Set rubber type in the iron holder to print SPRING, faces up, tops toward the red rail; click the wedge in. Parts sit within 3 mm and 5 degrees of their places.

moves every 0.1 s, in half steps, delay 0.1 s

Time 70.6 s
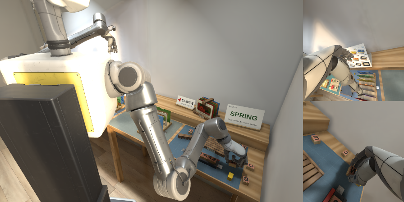C527 R599655388502600499591498459026t515527634i526570635m507570635r489544564e514619334 L427541541500600500490500401104t509510633i525388635m506387635r489387631e346528491

R419482552502418510500t502524493e495456431
R415494556502414510500t501524492r500501498e505450434
R413496557500412511500t501524492
R413502557498414511500t501524493r500501499
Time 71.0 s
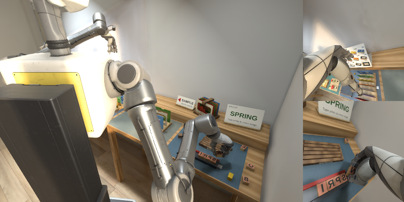C527 R583650399497600498599503514026t515527634i525570635m507570635r489545561e513610320 L426540541500600500490500401104t509510633i525388635m506387635r489387631e346528491

R416508556498418511500t501524493
R426520548499428509500t501524493
R442528538500442506500t501524493
R463524521500464504500t501524493
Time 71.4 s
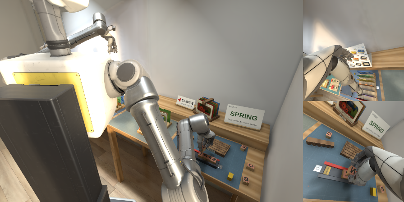C527 R564653411494599491571511570026t515527634i525570635m507570635r489546560e523599314 L426541541500600500490500401104t509510633i525388635m506387635r489387631e346528491

R480514510501482504500t501524493
R491506504t501524493
Rt501524493
Rt501524493
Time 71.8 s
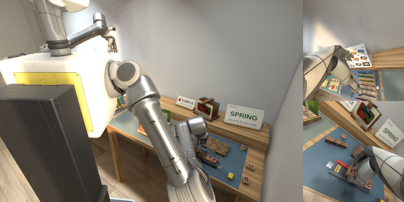C527 R561656414493599490561512578026t515527634i525570635m507570635r489546560e524598314 L426541541500600500490500401104t509510633i525388635m506387635r489387631e346528491

Rt501524493
Rt501524493
Rt501524493
Rt501524493
Rt501524493
Rt501524493
Rt501524493
R499500498t500524493
R499506498500496500500t500524493
R500514496501494502500t500524493
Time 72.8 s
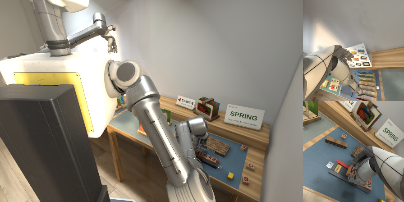C527 R561657414493599491560512579026t515527634i525570635m507570635r489546560e524598314 L426541541500600500490500401104t509510633i525388635m506387635r489387631e346528491

R500518496t500524493
R499518498t500524493
R497514499t500524493
R497512499t500524493
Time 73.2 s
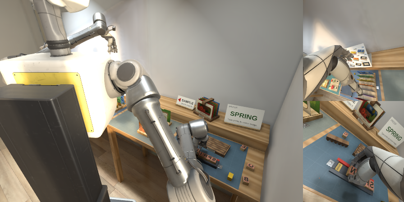C527 R561661413492599491559512580026t515527634i525570635m507570635r489546560e524598314 L426541541500600500490500401104t509510633i525388635m506387635r489387631e346528491

R499506503t500524493
R501500504502500499500t500524493
R499498498509500495500t500524493
R498500494513500491500t500525492i499488496
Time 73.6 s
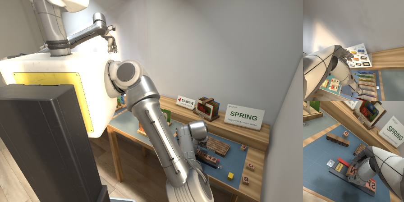C527 R561662414493600493559510580026t515527634i525569635m507569635r489546560e522600314 L426541541500600500490500401104t509510633i525388635m506387635r489387631e346528491

R497502493517500487500t500525492
R496502491517500487500t500525492
R497502493512500491500t500526492i498489497m499490496
R500502494t500525493
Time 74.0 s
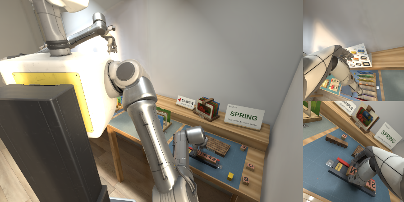C527 R561662413501600503559498581026t515527634i526569635m507569635r489546560e514601311 L426541541500600500490500401104t509510633i525388635m506387635r489387631e346528491

R500504496t500525493
Rt500525492i498488496
R499504496t500525493
Rt500525493
Rt500524493
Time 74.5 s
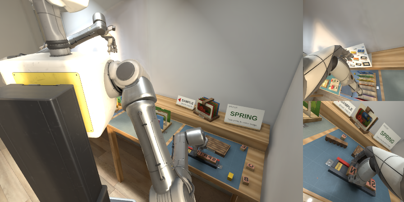C527 R561663413501600504559496580026t515527634i526570635m507570635r489546560e512602310 L426541541500600500490500401104t509510633i525388635m506387635r489387631e346528491

Rt500524493
Rt499518495i499491497m500492497
Rt500506499i500497499m500497499
Rt500499500i500501500m499500500
R499502498m499500500
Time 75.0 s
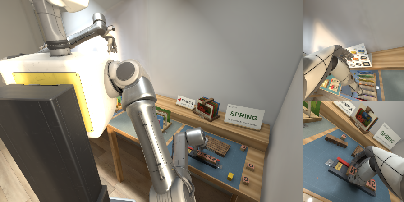C527 R561663413501600504559496580028t515527634i526571635m507571636r489546560e512602310 L426541541500600500490500401104t509510633i525388635m506387635r489387631e346528491

Rt500499500m500500499
Rt500499500i500501500m500501500
R499500496t499497500i500503500m500503500
R499498496t499492501i500509500m500509500r500499503
